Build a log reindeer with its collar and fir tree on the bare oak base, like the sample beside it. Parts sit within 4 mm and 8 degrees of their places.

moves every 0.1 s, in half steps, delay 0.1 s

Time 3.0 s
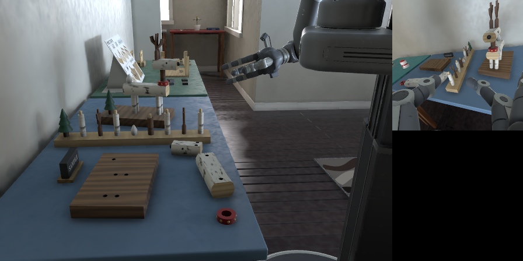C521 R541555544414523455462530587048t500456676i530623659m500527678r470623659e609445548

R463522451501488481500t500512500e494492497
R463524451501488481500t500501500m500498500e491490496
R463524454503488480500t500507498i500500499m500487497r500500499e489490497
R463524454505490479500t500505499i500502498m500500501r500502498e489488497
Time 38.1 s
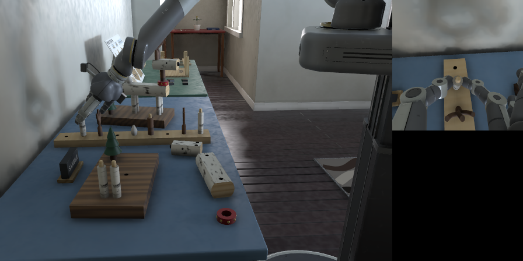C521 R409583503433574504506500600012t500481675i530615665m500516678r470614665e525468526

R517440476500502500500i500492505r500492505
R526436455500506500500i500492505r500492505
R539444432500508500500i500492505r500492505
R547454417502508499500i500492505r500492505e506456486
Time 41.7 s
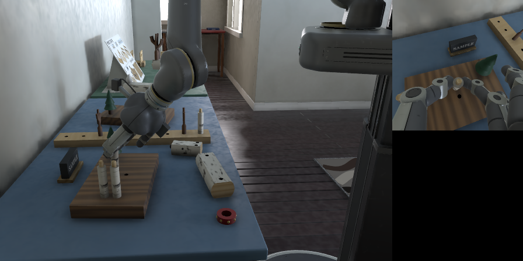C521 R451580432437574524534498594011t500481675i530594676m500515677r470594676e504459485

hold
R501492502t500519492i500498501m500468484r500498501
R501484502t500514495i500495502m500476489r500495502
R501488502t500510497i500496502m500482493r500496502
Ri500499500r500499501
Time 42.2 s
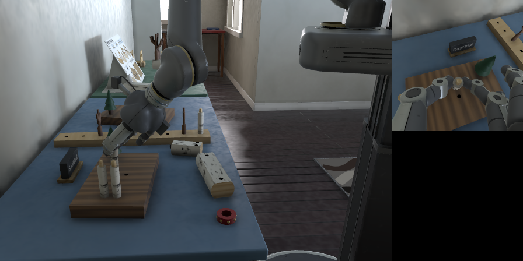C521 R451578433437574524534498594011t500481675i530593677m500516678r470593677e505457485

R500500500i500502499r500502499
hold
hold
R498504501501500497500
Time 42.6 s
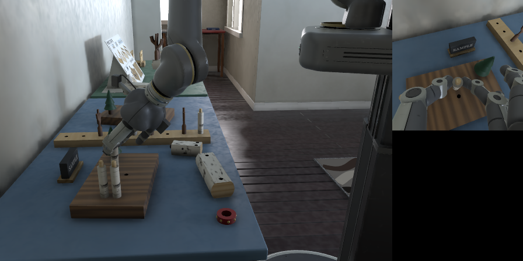C521 R451578433437574524534498594012t500480676i530592677m500516678r470592677e505456485

R495508503502500495500
R494508501502498495500i500502500r500501500
R498510501
R501510502502500499500
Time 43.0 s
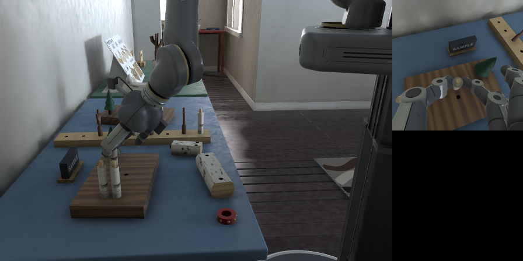C521 R450580433440576524533496594012t500480676i530594677m500516678r470594676e505457485

R500510500
R500512500
R500512500
R500510500
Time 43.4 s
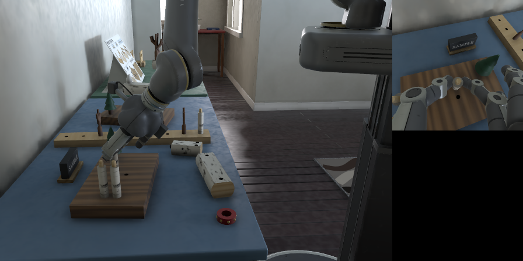C521 R450582433440576525533495594012t500480676i530595677m500516678r470594677e504459484

R500508500e498512505
hold
hold
hold
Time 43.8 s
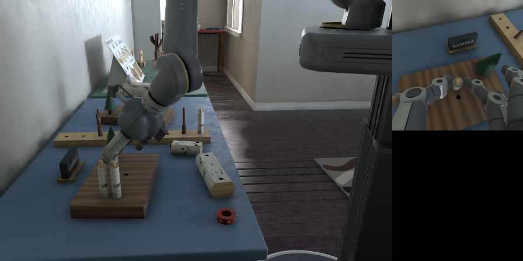C521 R450584433440576525533496594012t500480676i530595677m500516678r470594677e504461485

Rt500508497m500486495
Rt500503499m500495498
Rt500499500m500501500
Rt500498500m500502500
Rt500496500m500503500
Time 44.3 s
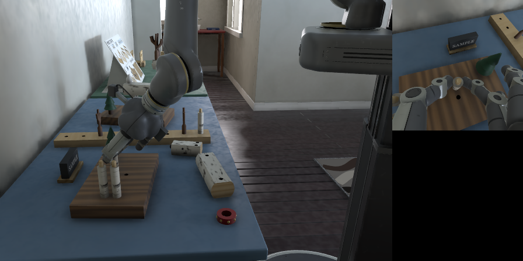C521 R450584433440576525533496594015t500479676i530595677m500518678r470594677e504461485

Rt500496500m500504500
Rt500492500i500515492m500508500r500515492
Rt500495500i500521488r500520489
Rt500497500i500520487r500521488
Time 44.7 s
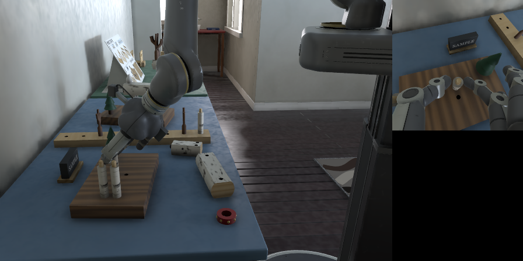C521 R450584433440576525533496594026t500474676i530602673m500523678r470601673e504461485

Ri500516488r500517488
R502498499i500510492r500511491
R512486496i500508494
R524470494i500504496r500505496
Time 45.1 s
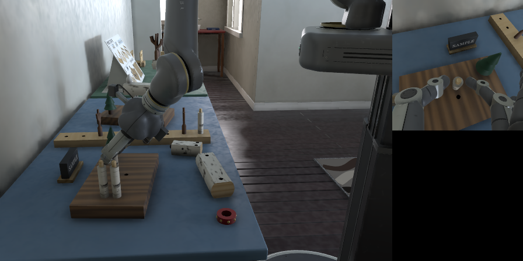C521 R451583433440576525533496594031t500472676i530621660m500526678r470618662e504461484

R538458500
R546452514i500502498
R545456539r500505496e529448539
R546462566499498498500e540454560
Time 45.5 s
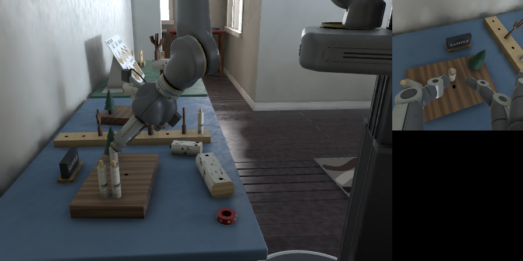C521 R459574434439576524533496594031t500472676i530621661m500526678r470622660e507452485

R542470584499496498500r500502498e551456575
R539478592500494500500e557462583
R537486593500490500500e566466587
R537490596499486498500e579468590
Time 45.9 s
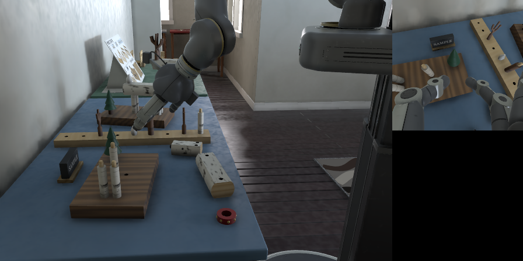C521 R469568453439576521529496596031t500472676i530623659m500526678r470624657e518442501

R536494599499480498500i500503497e592472594
R538498598497476499500e605472592
R537502593496474497500e612476584
R538502591498474496500e617480572
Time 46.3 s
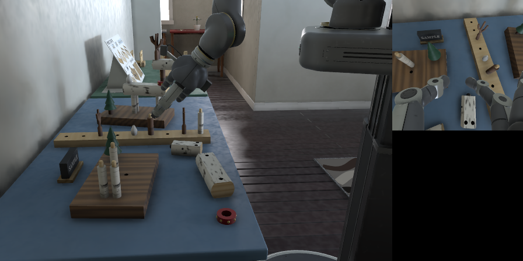C521 R477567474437577510513497599031t500472676i530622659m500526678r470624657e538435521

R545504590499472498500e622482560
R554504587497472499500e626486551
R565506581497474499500e627492544
R571506576499474498500e628500537
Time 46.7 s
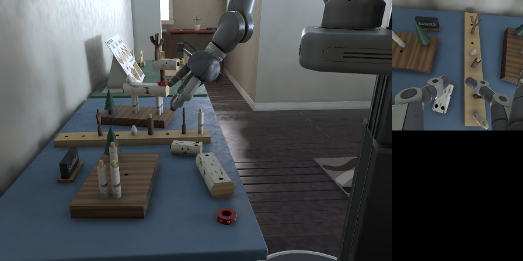C521 R488568493438578496492498600031t500472676i530622659m500526678r470624657e564431535

R577508566499474498500
R580508558499476498500
R579512551499480498500
R569518545499482498500
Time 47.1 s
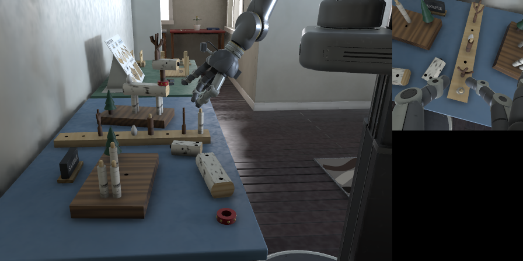C521 R506569507441579484473499596031t500472676i530622659m500526678r470624657e593432542

R543524531499486498500
R517526516499492498500
R502518504499496498500
hold
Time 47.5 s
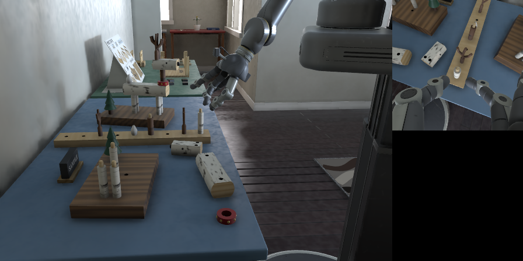C521 R514575513443579478464500593031t500472676i530622659m500526678r470624657e609439544

hold
hold
hold
R491512496
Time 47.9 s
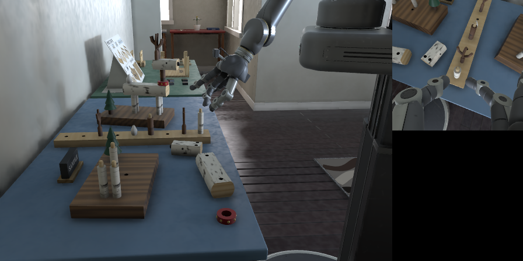C521 R514575513443579478464500593031t500472676i530622659m500526678r470624657e608440545

R482524491
R475534491
R472536490
R477530491
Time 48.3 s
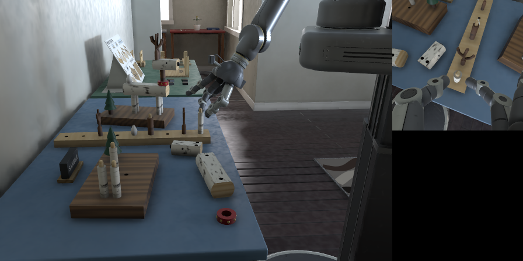C521 R510581511443579478464500593031t500472676i530622659m500526678r470624657e602444548

R486522494
R494512497
hold
hold
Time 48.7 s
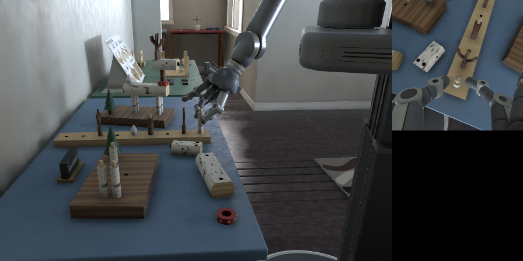C521 R507585510443579478464500593031t500472676i530622659m500526678r470624657e596448550

Rt500504500i500502498m500495500
Rt500505500m500494500
Rt500505500
Rt500505500i500503497m500494500
Rt500505500m500494500
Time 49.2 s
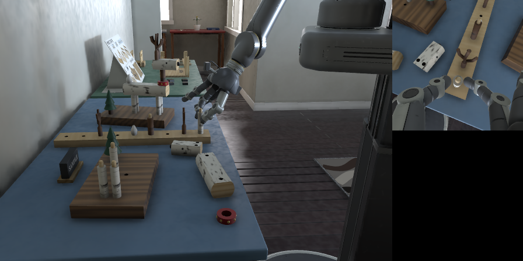C521 R507585510443579478464500593022t500476676i530621660m500521678r470624657e596448550

Rt500505500m500494500
Rt500501500m500498499
Rt500509497i500502498m500485494r500497503
Rt500518492i500499501m500471486r500493506
